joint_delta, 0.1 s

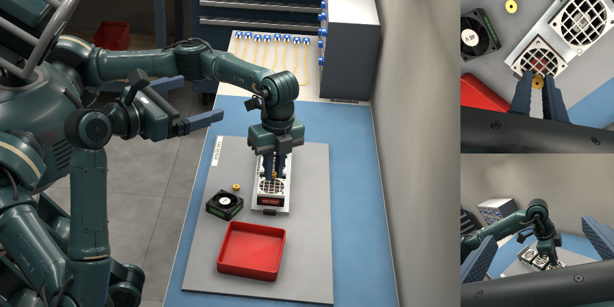R joints 64 41 -8 132 -108 76 31, 417 -141 356, 72 69 -7, 68 -72 -8, 110. L joints 99 3 -83 52 -88 101 169, 561 13 94, 0 0 -100, 87 49 0, 14. Torso joints 298. Base. Camera 563 -1094 917, -7 81 -58, 99 10 2

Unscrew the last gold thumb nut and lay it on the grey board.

R501500499501499501501500 L495620509706526505486486 B500500500
